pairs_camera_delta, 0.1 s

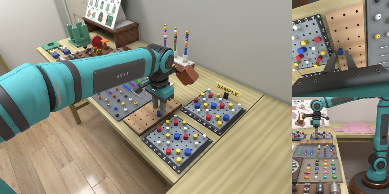R 54 45 753, 6 76 64, -66 -46 60, 30. Camera 565, -6 -76 -65

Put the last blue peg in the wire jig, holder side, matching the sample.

position x=+1 y=+13 z=+12 rotation rx=+0.3 ry=-0.1 rz=+0.0
